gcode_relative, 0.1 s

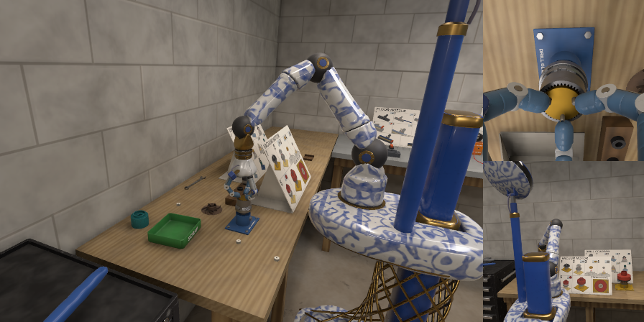R 444 170 969, -3 -2 -100, 86 -51 -2, 26, tips 0 -23 132, 18 10 131, -17 10 131. Base. Camera 104 1017 1416, 36 -87 -32, -92 -39 3

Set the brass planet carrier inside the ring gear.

G91 G1 X0.2 Y0.1 Z-1.1 A0.0 B0.0 C0.0 S11.2
